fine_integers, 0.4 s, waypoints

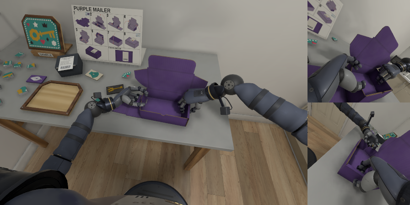R 499 -69 45, 0 9 -100, 1 100 9, 17, tips 15 31 124, 23 63 125, 5 63 125, -10 43 58, -22 41 53. L 504 134 78, 1 -98 -19, -100 1 -10, 42, tips 15 -18 124, 24 -75 125, 6 -75 125, -10 -40 66, -21 -39 60. Base. Camera 121 13 601, 57 11 -81, 19 -98 0
49874,-6894,4527,-206,-31358,-1484,1711,1508,3098,12365,2284,6311,12495,528,6308,12476,-987,4279,5777,-2219,4083,5254,50437,13410,7758,12990,-14266,11842,4174,1517,-1835,12444,2404,-7483,12547,627,-7536,12528,-971,-4029,6638,-2117,-3870,5985,0,0,0

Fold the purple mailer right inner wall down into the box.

49910,-6977,2672,-337,-31380,-480,1703,1541,3291,12291,2282,6417,12498,551,6415,12477,-997,4295,5733,-2178,4114,5304,50498,13414,7482,13005,-14232,11818,4190,1117,-1835,12344,2420,-7499,12536,550,-7445,12461,-982,-4029,6672,-2097,-3875,5999,0,0,-2
